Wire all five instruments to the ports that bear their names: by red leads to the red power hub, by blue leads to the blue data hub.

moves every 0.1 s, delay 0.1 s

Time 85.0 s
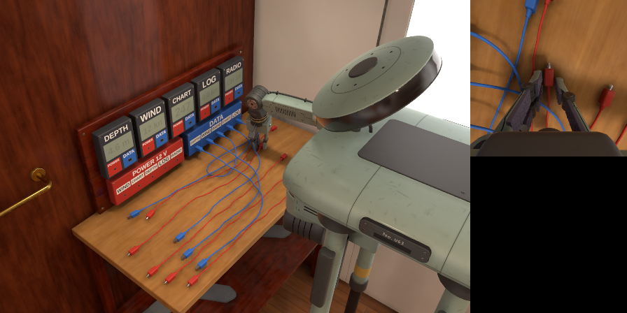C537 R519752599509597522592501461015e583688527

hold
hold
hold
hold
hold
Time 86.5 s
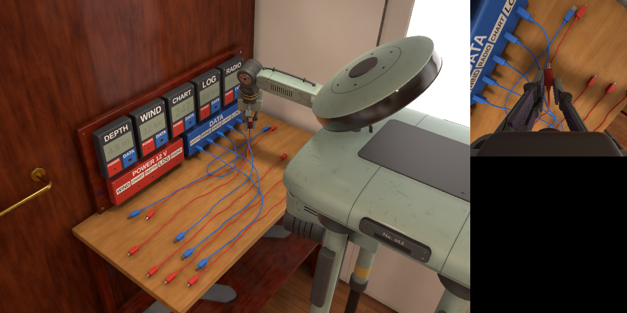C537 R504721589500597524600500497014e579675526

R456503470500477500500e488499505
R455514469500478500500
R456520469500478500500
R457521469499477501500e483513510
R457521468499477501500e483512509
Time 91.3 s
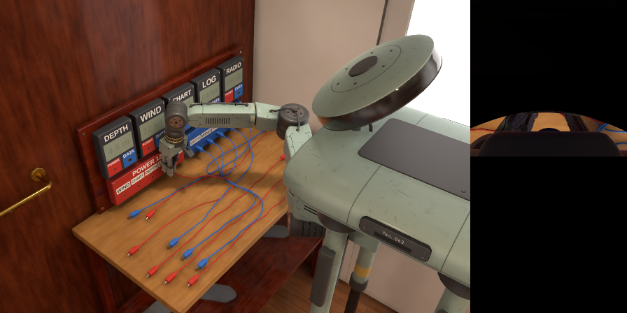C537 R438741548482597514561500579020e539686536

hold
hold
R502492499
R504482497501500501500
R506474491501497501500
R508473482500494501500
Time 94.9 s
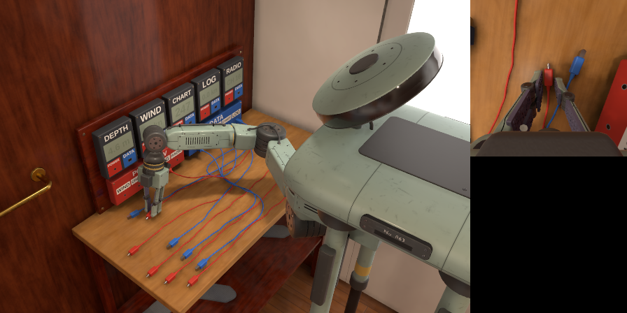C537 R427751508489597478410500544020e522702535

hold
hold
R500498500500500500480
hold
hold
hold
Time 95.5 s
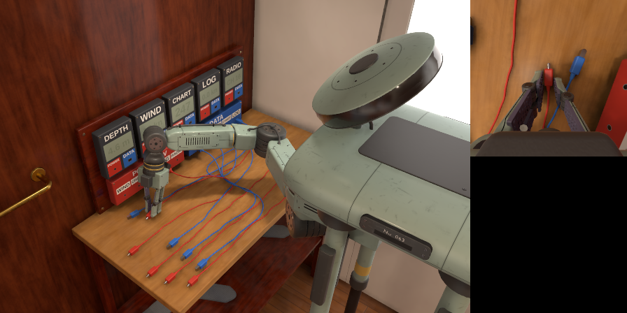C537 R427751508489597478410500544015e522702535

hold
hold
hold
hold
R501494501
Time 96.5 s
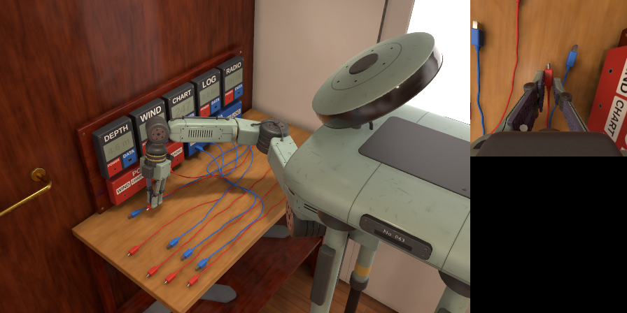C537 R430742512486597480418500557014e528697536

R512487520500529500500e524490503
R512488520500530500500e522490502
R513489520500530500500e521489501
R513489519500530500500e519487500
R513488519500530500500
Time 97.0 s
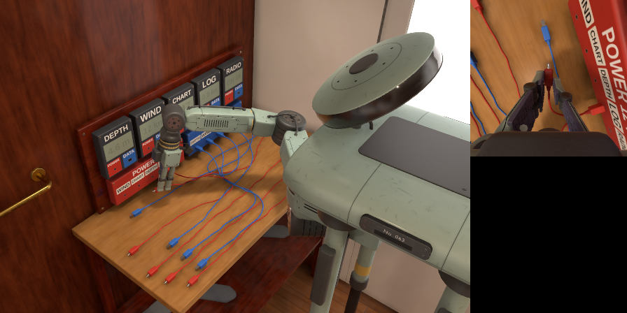C537 R436735523477597490460500592014e540691537

R513488520500531499500
R513490520500530499500
R513491520500530500500e514487498
R514492521500530500500e514486498
R514494521500530500500e512487497
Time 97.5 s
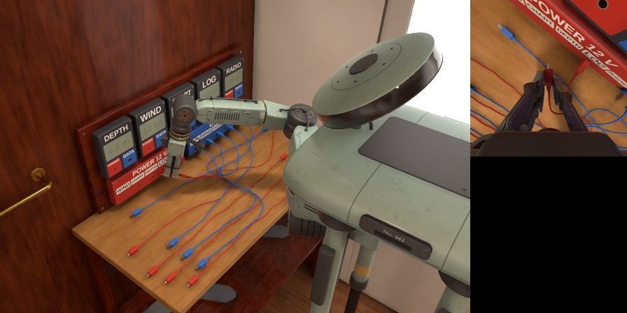C537 R443729534476597504515500599014e548684536

R515500521500530500500e511491498
R516506522500530500500e512494498
R518513524500524500500
R517523525500513500500
R512526527
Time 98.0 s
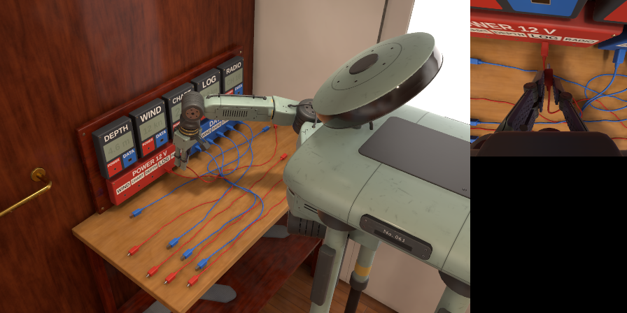C537 R452732546480597514560500580014e555684535

R503521525
R497513521
R492506515
R492502509
hold
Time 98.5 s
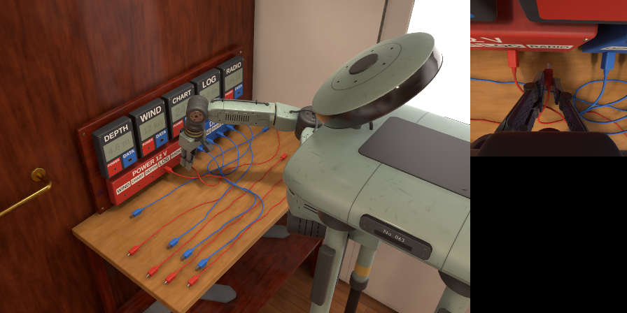C537 R452740556481597514561500579014e553689536

hold
hold
R500500500500501500500
Re499496500
R498501501
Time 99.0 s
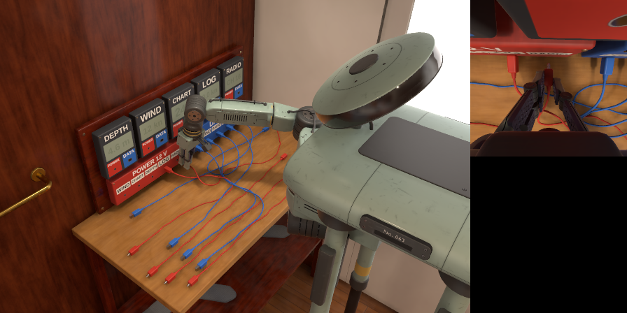C537 R451740557481597515562500579014e552688536

R496501502
R495501503
R496500503
R496500504
R497500503
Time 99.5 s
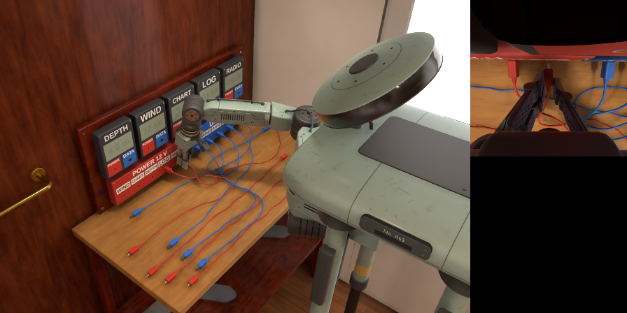C537 R449741558481597515562500579014e550688536

R497500503
R496501503
R495501503
R494501504
R493501505
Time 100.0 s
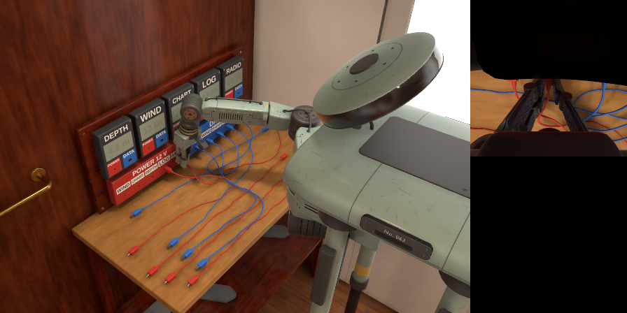C537 R448741559482597514562500579014e548688536

R493501505
R492501506
R491502507
R491502507
R491502507
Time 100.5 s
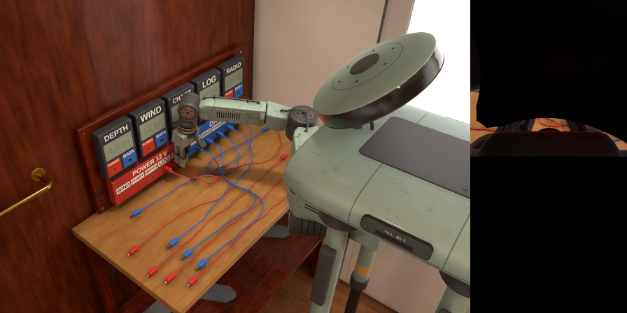C537 R447740560483598513562500579014e546688537

R499501500501500501500
hold
hold
hold
hold
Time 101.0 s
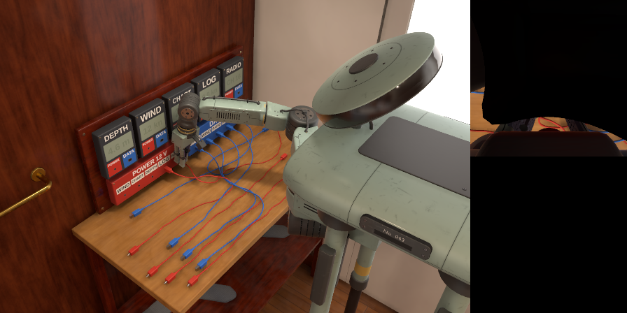C537 R447741560482597514562500578014e547689537

hold
R500500500500500500500
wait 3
R500500500500500500510
R500500500500500500506
hold
hold
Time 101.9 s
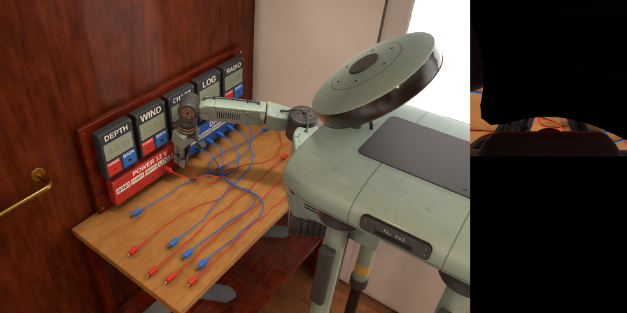C537 R447741560482597514562500578020e547688537

R501496499
R503486498501500501500
R508476497
R518472499500501501500
R528475506500505500500e524486496
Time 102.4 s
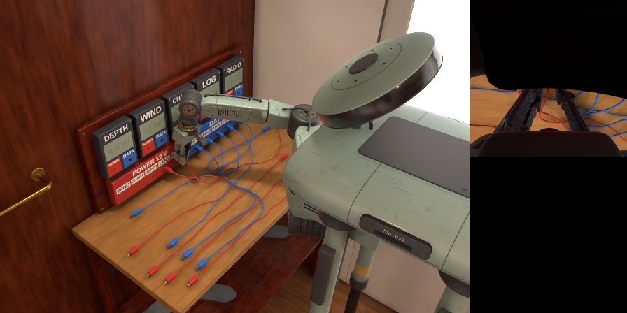C537 R449734559481597515562500578020e551685536

R536485520500513500500e526489495
R539495532500520500500e524494495
R540500538500525500500e521497496
R539501539500527500500e517497496
R540501539500528500500e514496496
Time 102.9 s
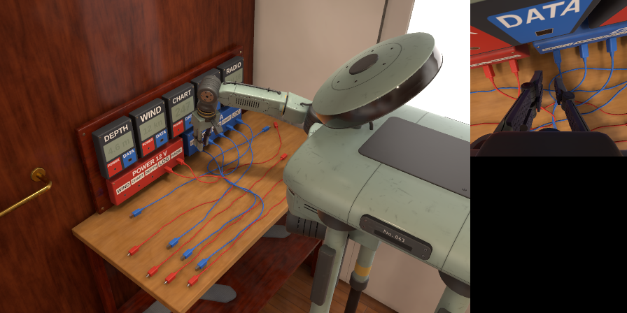C537 R469728573486597520583500555020e563682533

R540501539500528499500e511497497
R540501539500528499500e509499497
R539501539500527500500e505498499
R538502538500527500500e503498499
R539501538501527500500e500498500
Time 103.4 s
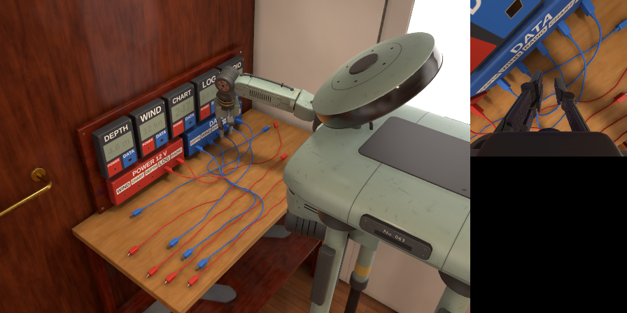C537 R490729594498597523600500508020e567681532

R539501538501527499500e496499501
R540501539501528499500e492500503
R538501538501527500500e488501504
R537503537501527500500e484502505
R536507535501525500500e481505506
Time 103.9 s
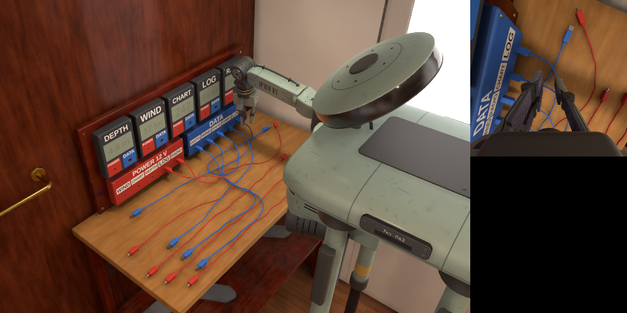C537 R511730614510597522591500458020e562681533

R530512530501520499500e479508507
R523518524501514499500e482510505
R515522517501508500500
R508522509501503500500
R503518504
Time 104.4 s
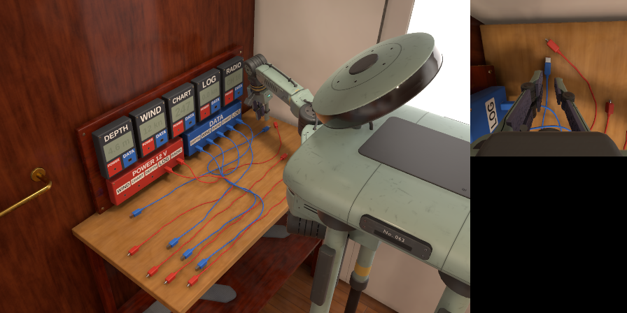C537 R524738627516597518575500434020e555687536

R500509501
R499503500500500500500
hold
hold
R500500500
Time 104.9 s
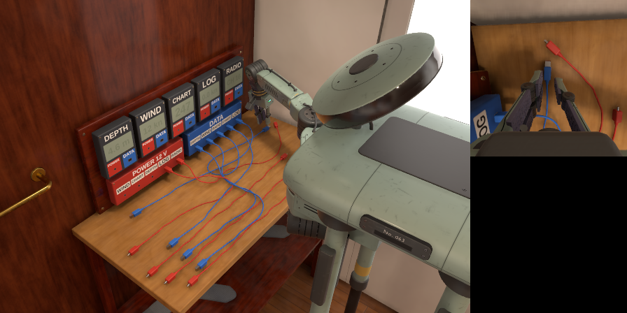C537 R524741627516597518575500434020e555688536

hold
R500501500
R500502500
hold
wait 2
R499508501500501500505
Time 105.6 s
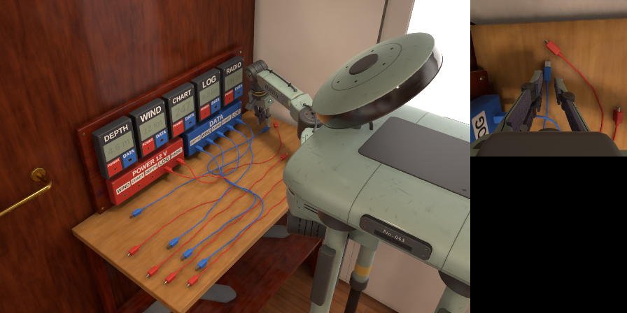C537 R524742627516597518575500434020e555688536

R499516502500503500500
R499520502500503500500
R499518501500502500500
R500514500
R501511500
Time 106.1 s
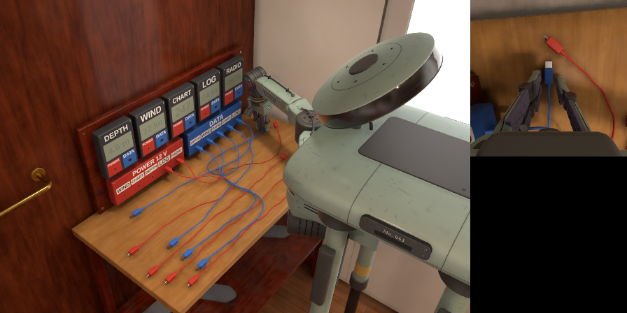C537 R524750628517597517573500431025e554693536

R501506500
hold
hold
R500501500500500500475
hold
hold
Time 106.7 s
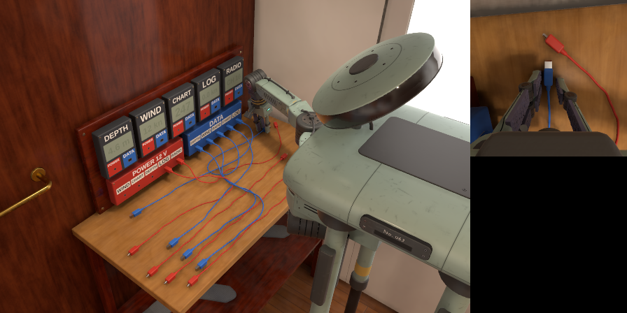C537 R524752628516597518572500431022e554694536

hold
hold
hold
hold
hold
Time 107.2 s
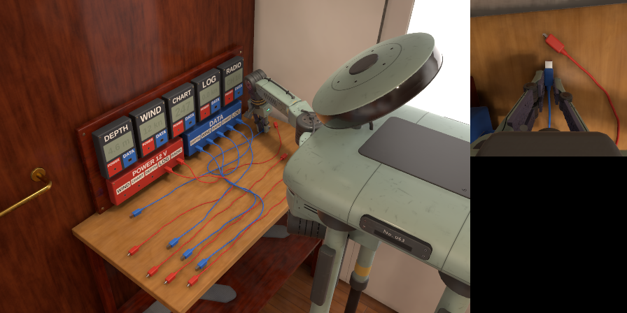C537 R524752628517597518572500431014e554694536

hold
hold
R499489500
R498477500500498500500
R495471501500488500500e501483499
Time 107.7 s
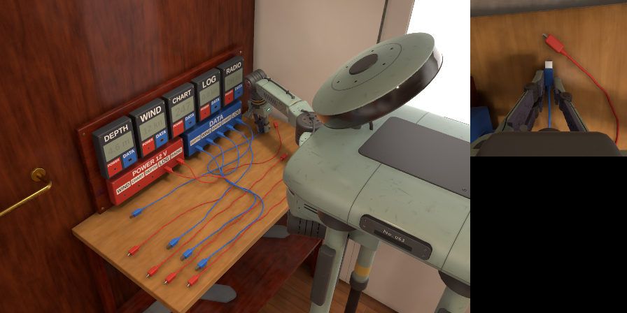C537 R524749628517597518573500431014e554692536

R494475502500478500500e506484498
R493479502500472500500
R492483501500471500500
R492482501500471500500
R493483500500471500500
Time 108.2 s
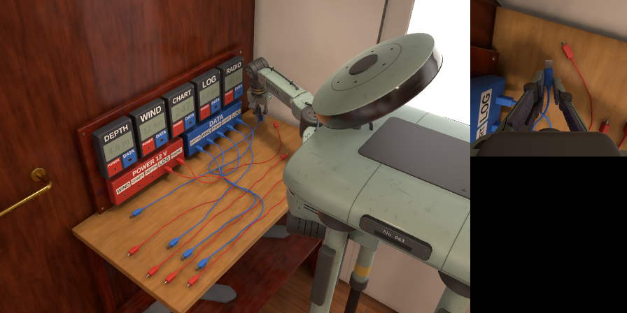C537 R520737629508597523595500468014e558686535

R493482499500471500500
R495483498499471500500e506492498
R496482497499470500500
R496482496500470500500
R496483495500470500500
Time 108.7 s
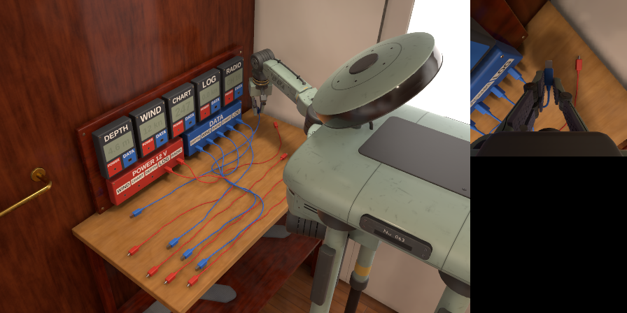C537 R517727628495597523598500522014e561683534

R497483495500471500500
R498482495500471500500
R497481494500471500500
R496478493500474500500e493487499
R494476493500479500500e490485500
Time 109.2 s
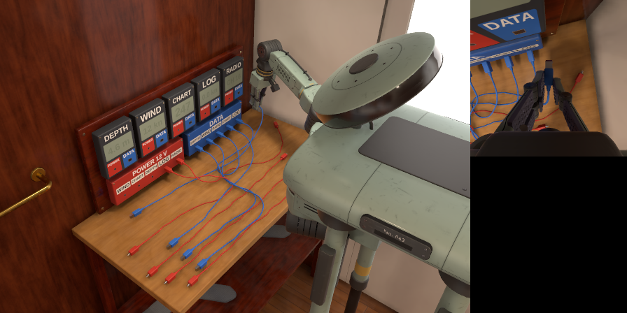C537 R515718625483597518573500568014e560680533

R490480497500487500500
R485490504
R485497509
R488500509
R494501505
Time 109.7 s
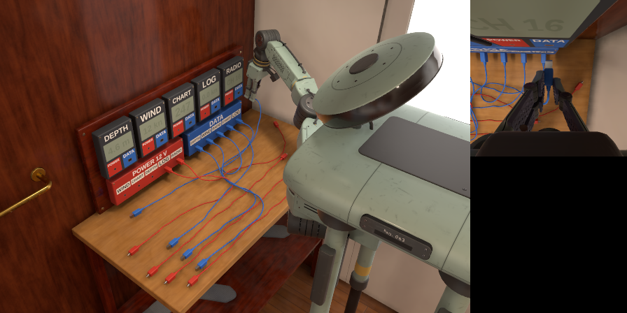C537 R509711626480597514561501579014e548676534

R498500502
hold
hold
hold
R498500502
R496500503
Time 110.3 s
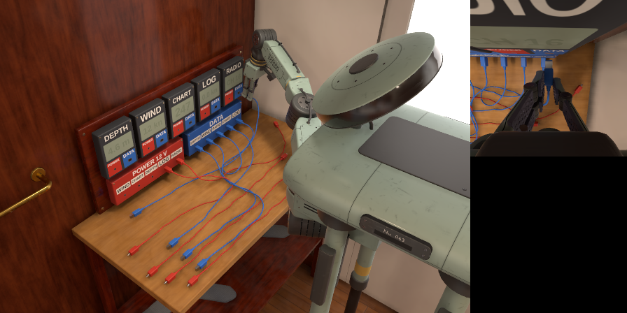C537 R508711627481597515561500579014e546676534

R495501503500500499500
R496500503
R496500503
R496500503
R497500503
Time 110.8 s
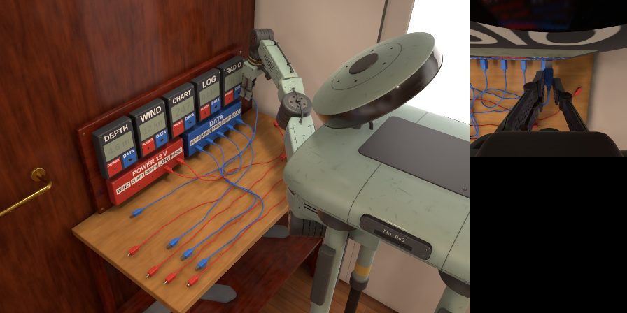C537 R506711628481597515561500579014e536675534

hold
hold
R499500500
hold
hold
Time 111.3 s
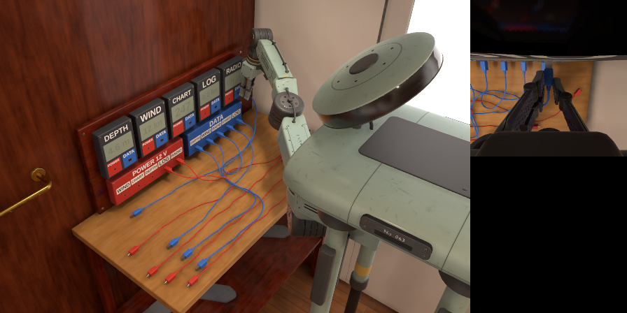C537 R505711629482597515562499579014e533675534

R502500499
R505500496
R507500495500500501500
R506500495
R503500497
